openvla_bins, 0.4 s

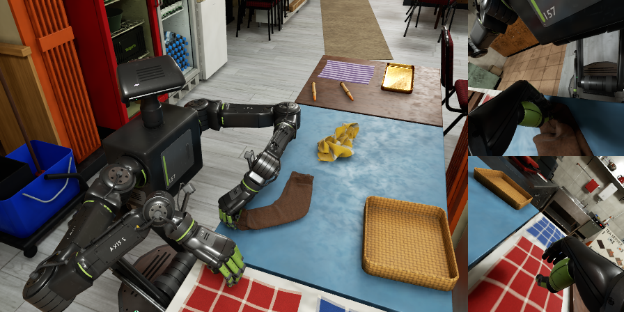R -20 266 882, 19 83 53, 93 2 -36, 34, tips 15 22 124, 21 71 125, 4 71 125, -12 72 121, -27 74 109. L -5 199 1184, 6 81 59, 96 -21 19, 0, tips 14 -37 125, 22 -52 126, 4 -51 127, -13 -48 122, -28 -49 109. Base. Camera 1661, -3 -82 -58

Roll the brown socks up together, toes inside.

128 128 128 128 128 128 91 128 128 128 128 128 128 128 128 128 128 128 128 128 128 128 128 128 128 128 128 128 0 132 101 109 126 144 119 129 135 123 128 128 128 128 128 128 128 128 128
